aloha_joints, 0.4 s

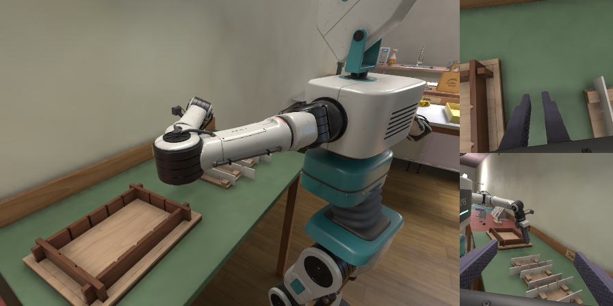R joints -19 55 44 123 -36 75 -55, 325 -237 325, 23 97 -7, 97 -23 3, 128. L joints 69 84 -70 126 -115 80 65, 439 400 100, 40 15 -91, 36 -93 0, 19. Torso joints 379. Base. Camera -266 721 538, 70 -56 -44, -61 -79 2
[1.202, 1.460, -1.217, 2.204, -2.005, 1.392, 1.142, 0.15, -0.323, 0.967, 0.766, 2.146, -0.621, 1.301, -0.963, 1.00, 0.379, 0.000, 0.000, 0.000]

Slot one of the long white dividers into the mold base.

[1.295, 1.079, -1.296, 2.185, -2.095, 1.609, 1.418, 0.15, -0.324, 0.965, 0.765, 2.146, -0.622, 1.302, -0.965, 1.00, 0.380, 0.000, 0.000, 0.000]
